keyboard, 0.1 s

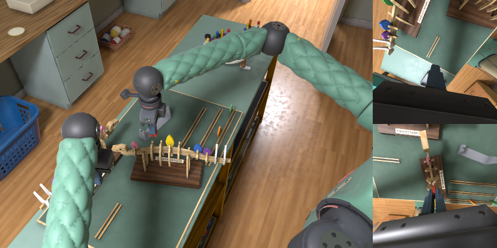R -110 822 735, -1 100 1, 11 -1 99, 5. L -249 795 520, 0 100 0, 99 0 -14, 0. Camera 1069, 0 73 68, 100 0 0

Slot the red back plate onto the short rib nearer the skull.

R> a2 f7 s1 e1 x5
